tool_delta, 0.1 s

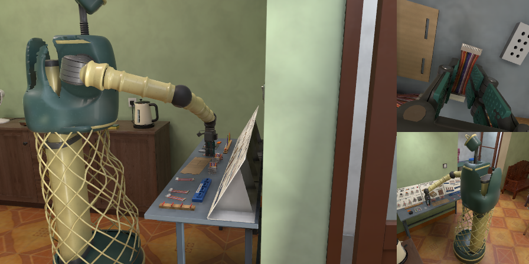R 62 656 2093, -1 100 1, 33 0 94, 24. Base. Camera 675, -1 24 97, 100 2 0

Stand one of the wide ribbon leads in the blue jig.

R500500486500500500494 B500500500
